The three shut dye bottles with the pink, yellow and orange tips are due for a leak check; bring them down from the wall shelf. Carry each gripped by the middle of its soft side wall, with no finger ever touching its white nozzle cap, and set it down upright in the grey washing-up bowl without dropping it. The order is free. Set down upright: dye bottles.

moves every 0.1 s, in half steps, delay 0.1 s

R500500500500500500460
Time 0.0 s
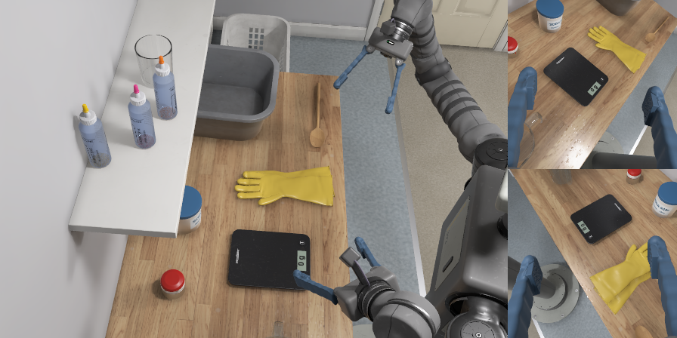C554 R570734475458567439414492550124e637762534 L540734367471563572588487546124e549755265

R488496496500504500460
R473490491497508501460
R445478481496518500500
R416468471493526501460
R390458465492532503482
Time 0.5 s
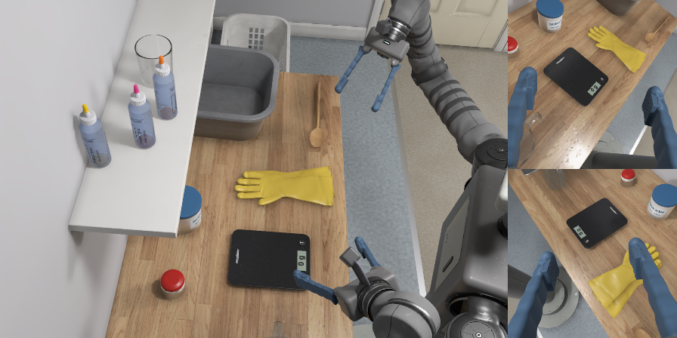C554 R565732474455566440417493555077e634761533 L540734367471563572588487546124e549755265

R375452460491536504500
R367448458493538505500e398464458
R366446455493540505500e399460452
R364444454492540507500e402456446
R363444456494540508500e408454443
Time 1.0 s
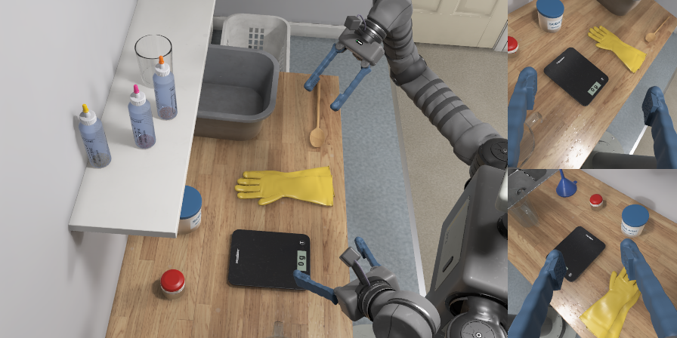C554 R540723466441563449432495574066e615754526 L540734367471563572588487546124e548755265

R365446457494540508500
R365446457494540508500
R365446457494540508500
R365444457495538511500
R365446457495540511500
